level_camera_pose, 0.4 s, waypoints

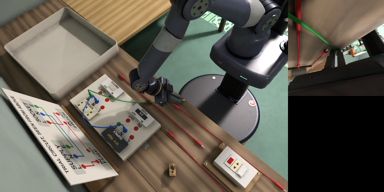R 99 837 474, 71 71 0, 0 0 100, 10. Camera 853, -5 86 51, 100 6 0
R525709369571571500500500600010

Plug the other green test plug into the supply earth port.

R524706368569572500499501600000
